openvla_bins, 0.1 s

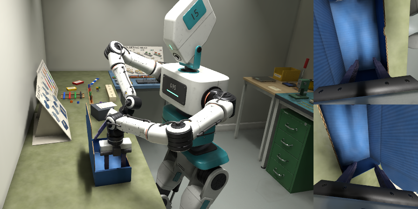R -262 179 1349, -60 72 35, -80 -55 -25, 70. L -182 305 1191, -7 92 38, 95 -6 31, 55. Base. Camera 1564, 6 -93 -36

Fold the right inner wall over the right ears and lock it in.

128 128 130 129 123 127 138 128 128 128 128 128 128 110 128 128 128
